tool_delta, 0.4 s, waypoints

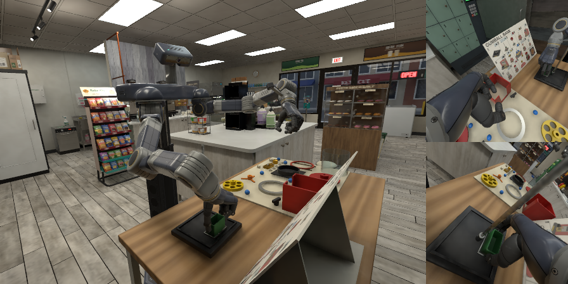R -2 361 521, -6 100 5, 61 0 79, 54, tips 16 8 124, 24 77 126, 7 77 125, -10 43 56, -22 42 51. L 274 153 776, -40 91 -12, -34 -3 94, 13, tips 17 -27 106, 18 -67 107, 6 -44 74, -10 -40 66, -21 -39 60. Base. Camera 1314, -1 22 98, 100 4 0

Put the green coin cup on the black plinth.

R500500500500500500518t500493500i500512500m500512500r500499503l501498502 L500500500501500499501t501501501i500500500m500500500r500500499l500500499 B500500500
